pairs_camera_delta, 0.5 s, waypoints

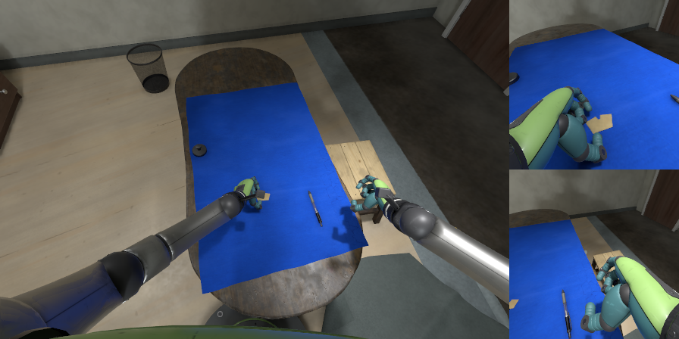R 298 78 772, -52 23 83, 44 -75 48, 27, tips 17 18 106, 16 76 107, 6 43 74, -10 41 66, -21 39 59. L 21 98 938, 51 42 75, 10 84 -53, 26, tips 16 -18 107, 16 -76 107, 6 -43 74, -10 -40 66, -21 -39 60. Head 3 58. Camera 857, 0 -53 -85

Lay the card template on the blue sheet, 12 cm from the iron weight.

R: position x=+0 y=+0 z=+0 grip=+1 thumb thumb_x=+0 thumb_y=+0 thumb_z=+0 index index_x=-1 index_y=+0 index_z=+0 middle middle_x=+0 middle_y=+1 middle_z=-1 ring ring_x=+0 ring_y=+0 ring_z=+0 little little_x=+1 little_y=+0 little_z=+0 | L: position x=+12 y=+3 z=+13 grip=+1 thumb thumb_x=+0 thumb_y=+0 thumb_z=+0 index index_x=+0 index_y=+1 index_z=+0 middle middle_x=+0 middle_y=+0 middle_z=+0 ring ring_x=+0 ring_y=+0 ring_z=+0 little little_x=+1 little_y=+0 little_z=+0
